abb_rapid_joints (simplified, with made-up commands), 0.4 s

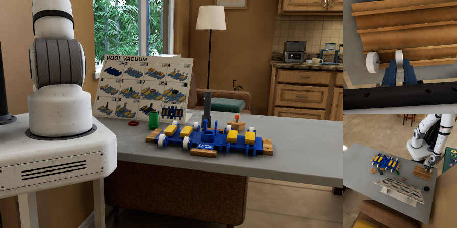R joints -85 27 135 0 18 39, 90 365 882, 0 0 -100, 72 -69 0, 13. Torso joints 534. Base. Camera -60 -752 1169, 48 84 -24, 87 -49 2
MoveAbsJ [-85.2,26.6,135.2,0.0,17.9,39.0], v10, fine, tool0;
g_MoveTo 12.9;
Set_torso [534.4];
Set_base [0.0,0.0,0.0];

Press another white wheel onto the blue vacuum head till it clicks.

MoveAbsJ [-75.3,20.0,139.2,0.1,20.6,29.0], v200, fine, tool0;
g_MoveTo 0.0;
Set_base [0.2,0.0,0.0];
